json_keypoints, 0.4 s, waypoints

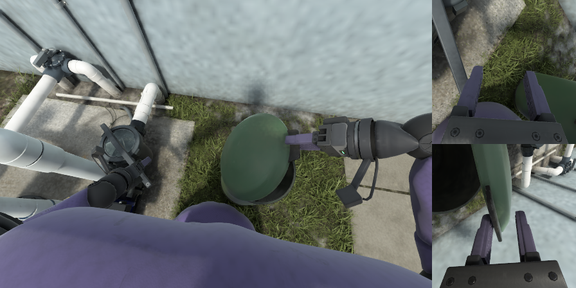R 348 -137 572, 13 68 -73, -3 73 68, 26. L 287 280 358, 62 1 -78, 49 -79 38, 48. Camera 194 9 901, 35 6 -93, 16 -99 0
{"right": {"points": [332.5, -218.2, 659.5, 349.0, -154.1, 556.8, 347.5, -120.2, 588.0]}, "left": {"points": [212.8, 279.5, 451.8, 303.9, 253.4, 370.7, 270.8, 306.9, 344.8]}}

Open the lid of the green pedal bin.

{"right": {"points": [339.0, -115.0, 708.9, 357.1, -69.5, 597.0, 351.2, -30.8, 621.2]}, "left": {"points": [226.2, 276.2, 446.0, 302.1, 278.5, 347.0, 255.4, 326.7, 335.8]}}
